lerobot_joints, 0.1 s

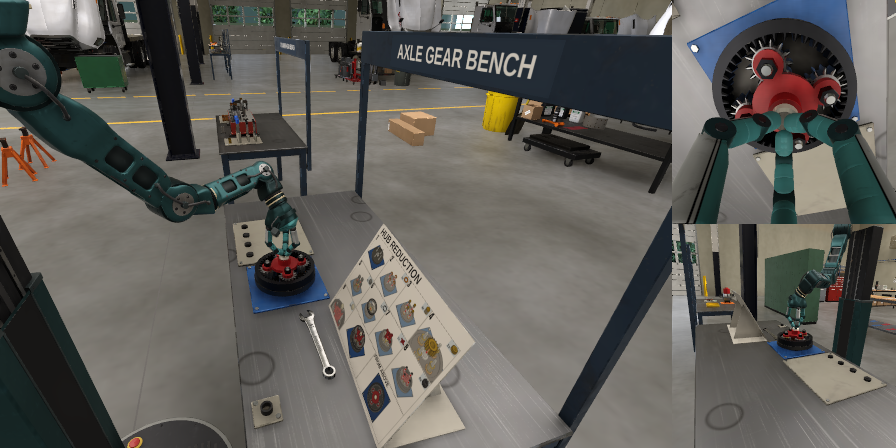R joints -38 29 64 -40 -89 -94, 490 229 117, 1 1 -100, -66 75 0, 8, tips 0 -12 151, 8 5 150, -13 7 152. Torso joints 843. Base. Camera 381 -666 708, 26 84 -49, 96 -28 2
{"j1.pos": -37.8, "j2.pos": 29.2, "j3.pos": 63.6, "j4.pos": -39.9, "j5.pos": -89.5, "j6.pos": -94.0, "grip.pos": 5, "thumb_x.pos": 0.0, "thumb_y.pos": -12.4, "thumb_z.pos": 151.3, "index_x.pos": 7.9, "index_y.pos": 4.6, "index_z.pos": 149.5, "middle_x.pos": -12.8, "middle_y.pos": 7.4, "middle_z.pos": 152.0, "t1.pos": 842.6, "forward.pos": 0.0, "left.pos": 0.0, "turn_left.pos": 0.0}

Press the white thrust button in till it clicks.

{"j1.pos": -37.7, "j2.pos": 29.0, "j3.pos": 64.3, "j4.pos": -39.7, "j5.pos": -90.3, "j6.pos": -94.7, "grip.pos": 15, "thumb_x.pos": 0.0, "thumb_y.pos": -20.4, "thumb_z.pos": 153.3, "index_x.pos": 20.9, "index_y.pos": 12.6, "index_z.pos": 154.5, "middle_x.pos": -15.8, "middle_y.pos": 8.4, "middle_z.pos": 153.1, "t1.pos": 841.9, "forward.pos": -0.2, "left.pos": 0.0, "turn_left.pos": 0.0}
